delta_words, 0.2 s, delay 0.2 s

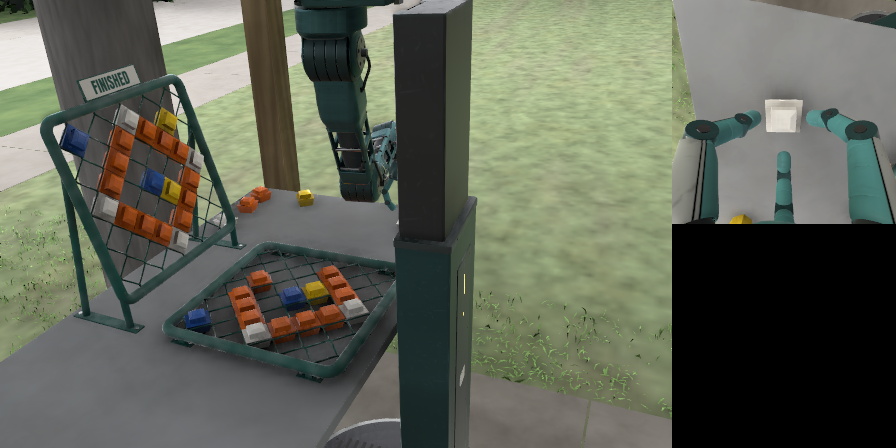R 152 731 1610, 0 100 -1, -74 0 -68, 62, tips 0 -39 152, 34 20 152, -34 20 152. Base. Camera 803, -3 43 90, 100 7 0

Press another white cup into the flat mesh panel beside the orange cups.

R right 1 down 11 tipaway 0 close 3t500502500i498499500m502499500 B500500500
